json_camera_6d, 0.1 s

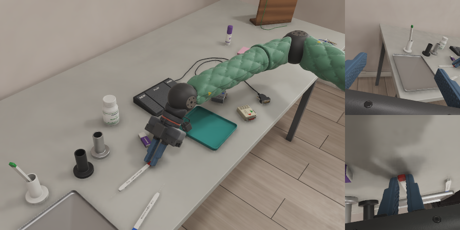R -65 134 936, -45 89 7, 78 43 -45, 11. L -190 333 394, -50 -43 75, 86 -33 38, 110. Camera 729, 4 -76 -65
{"right": {"position": [-0.065, 0.134, 0.936], "rotation": [0.436, 0.148, 0.888, 0.780, 0.430, -0.455], "gripper": 0.011}, "left": {"position": [-0.190, 0.333, 0.394], "rotation": [-0.083, -0.837, -0.541, 0.861, -0.334, 0.384], "gripper": 0.110}}

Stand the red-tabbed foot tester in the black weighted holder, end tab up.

{"right": {"position": [-0.064, 0.129, 0.932], "rotation": [0.436, 0.148, 0.888, 0.780, 0.431, -0.455], "gripper": 0.000}, "left": {"position": [-0.190, 0.332, 0.394], "rotation": [-0.082, -0.837, -0.540, 0.861, -0.333, 0.385], "gripper": 0.110}}
